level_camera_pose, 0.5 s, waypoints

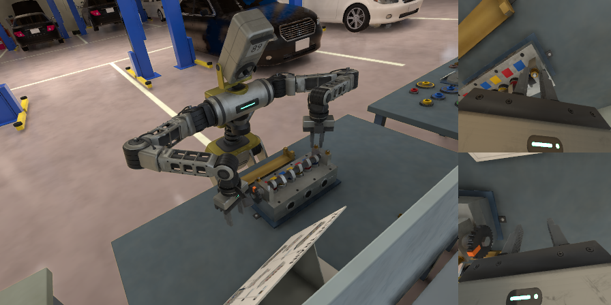R -66 638 542, 0 100 0, -66 0 -75, 50. L 277 603 846, 0 100 0, 98 0 -19, 22. Base. Camera 758, -8 57 82, 99 14 0
R483659385500600500434500425050 L569651462500600500598500481022 B500500500

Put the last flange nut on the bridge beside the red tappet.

L570639461500600500599500484022
